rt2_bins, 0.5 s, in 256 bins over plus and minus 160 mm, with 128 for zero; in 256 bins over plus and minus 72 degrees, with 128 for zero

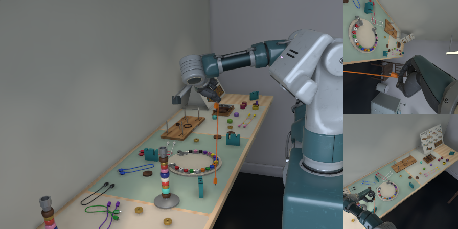R 375 -508 354, -56 -48 -68, 65 -76 1, 0, tips 17 39 107, 19 50 108, 7 46 61, -10 44 55, -23 42 50. Base. Camera 84 620 699, 36 -88 -32, -93 -36 -6

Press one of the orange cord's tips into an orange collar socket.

0 128 128 128 128 128 128 255 128 128 128 128 128 128 128 128 128 128 128 128 128 128 128 128 128 128
